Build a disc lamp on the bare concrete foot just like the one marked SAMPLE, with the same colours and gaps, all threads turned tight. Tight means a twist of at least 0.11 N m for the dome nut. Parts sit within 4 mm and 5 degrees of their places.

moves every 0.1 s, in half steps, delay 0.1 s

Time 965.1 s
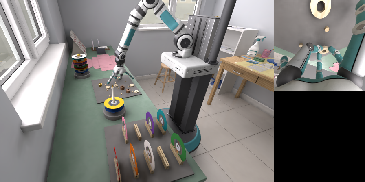C533 R461644521490597523461474588035t500503640i609465631m523529647r478529647l387463629e519497506

R507424443500494500500
R507436421500492500500
R508448409500490498500
R509454403500490498500
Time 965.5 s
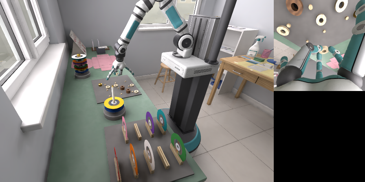C533 R462631510488597523457474587035t500503640i609465631m523529647r478529647l387463629e530488501

R509454403498490500500
R509456403498488500500
R508456405498488500500
R508456405498490498500
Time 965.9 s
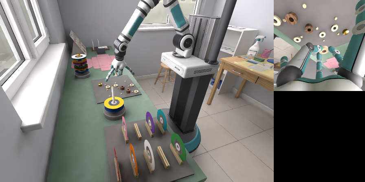C533 R464620486486597522449474582035t500503640i609465631m523529647r478529647l388463629e537484493

R508454405498490500500
R510454405500490500500
R509454403500490500500
R507454403500488500500
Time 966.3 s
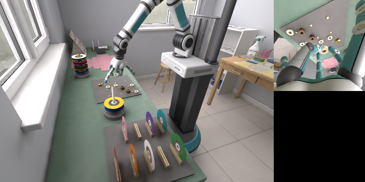C533 R466611465485597521443474578035t500503640i609465631m523529647r478529647l388463629e543482487

R508456405498488498500
R508456405498490498500
R508458405500490500500
R510464405500490500500
